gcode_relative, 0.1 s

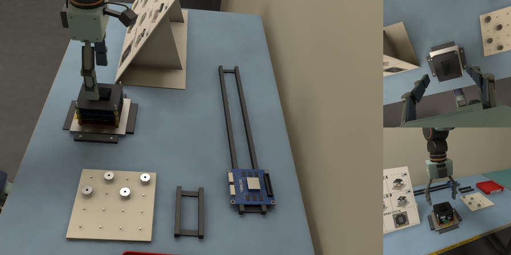R 420 143 131, 0 0 -100, 0 -100 0, 106. Base. Camera 585 -499 675, 6 68 -73, 100 1 9

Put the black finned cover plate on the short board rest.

G91 G1 X0.0 Y0.1 Z-4.5
